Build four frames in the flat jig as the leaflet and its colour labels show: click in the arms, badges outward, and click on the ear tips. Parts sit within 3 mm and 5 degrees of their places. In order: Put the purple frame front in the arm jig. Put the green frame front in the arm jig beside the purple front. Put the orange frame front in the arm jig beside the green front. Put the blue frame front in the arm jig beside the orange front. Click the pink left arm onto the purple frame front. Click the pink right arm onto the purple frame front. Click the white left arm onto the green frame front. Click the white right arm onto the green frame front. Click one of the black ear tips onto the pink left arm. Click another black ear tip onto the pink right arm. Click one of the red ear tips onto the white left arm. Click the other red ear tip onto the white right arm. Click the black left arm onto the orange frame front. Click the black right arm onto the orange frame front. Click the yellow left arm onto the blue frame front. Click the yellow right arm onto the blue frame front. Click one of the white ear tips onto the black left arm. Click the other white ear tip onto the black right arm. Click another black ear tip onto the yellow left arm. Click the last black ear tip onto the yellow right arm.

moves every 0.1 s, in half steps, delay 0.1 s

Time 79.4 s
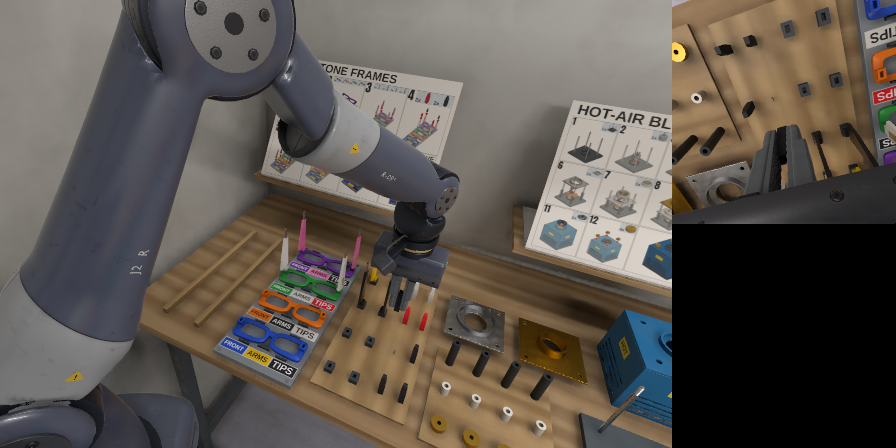C534 R534612355500600501409500543009e477507317

R446464579
R443474584
R442478587500500500500
R442480587
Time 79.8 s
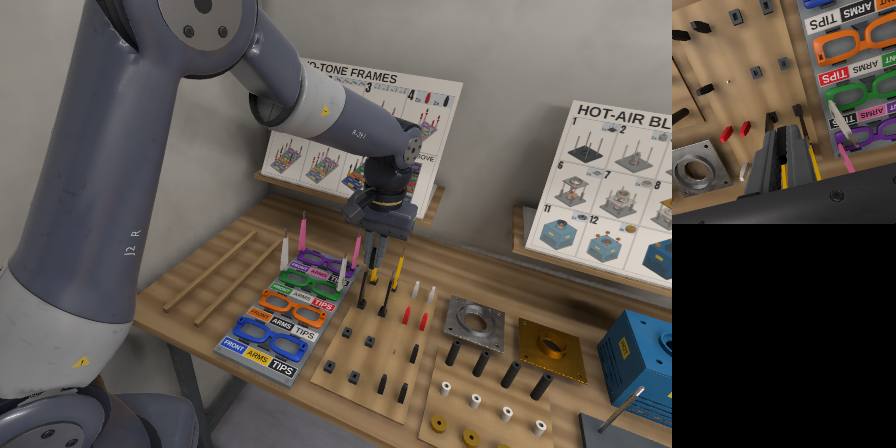C534 R523604373500600501409500542009e470505322

R441480586
R441480586
R441482586
R441480586
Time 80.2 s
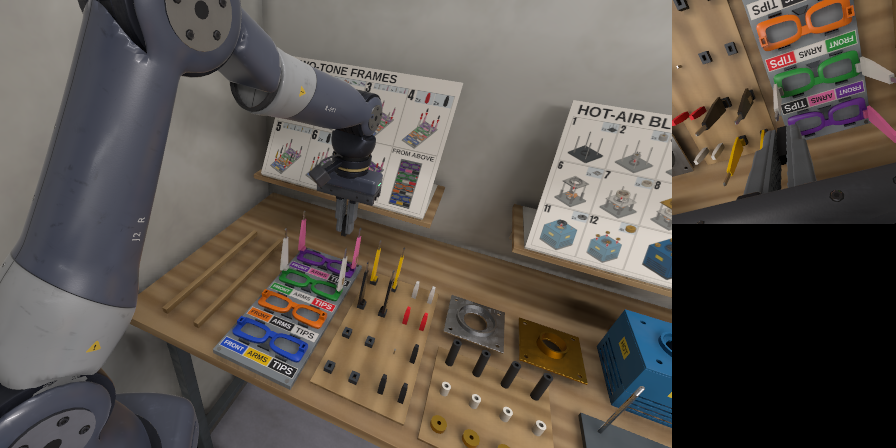C534 R510599392500600500409500542009e465506329

R443480584
R443480584
R446484582
R451500572
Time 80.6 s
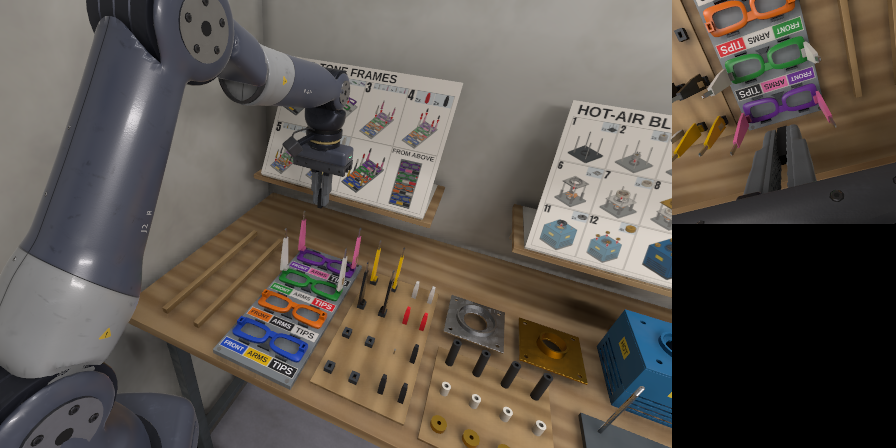C534 R498595411500600500409500542009e461510339

R461520556
R474538535
R487548519
R495540507
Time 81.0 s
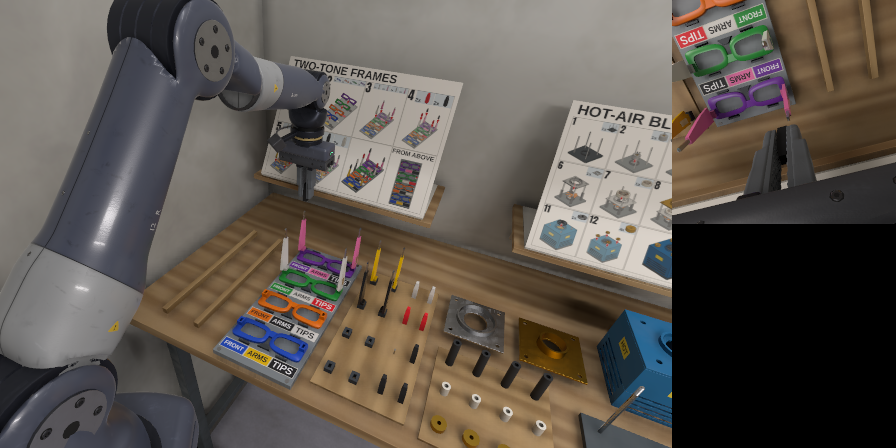C534 R491601422500600500409500542009e459516348

R500524500
R500508497
hold
hold
